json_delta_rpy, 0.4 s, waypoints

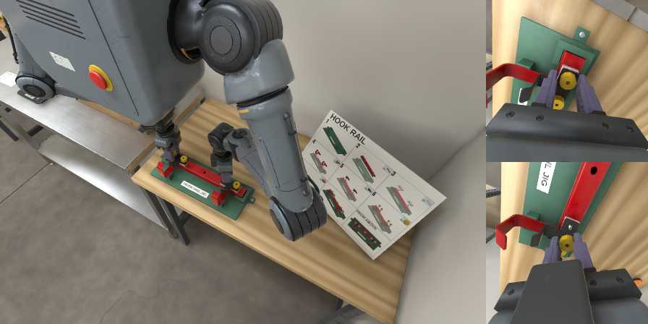R 134 -124 96, 0 0 -100, 84 54 0, 25. L 136 127 66, -1 0 -100, 98 20 -1, 34. Base. Camera -300 -445 917, 51 30 -81, 50 -87 -1

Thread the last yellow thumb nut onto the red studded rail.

{"right": {"position": {"x": 0.7, "y": 11.9, "z": -6.5}, "rotation": {"roll": -0.1, "pitch": 0.0, "yaw": 2.4}, "grip": 0.00}, "left": {"position": {"x": 0.3, "y": -0.1, "z": 0.5}, "rotation": {"roll": 0.2, "pitch": -0.3, "yaw": 48.5}}}
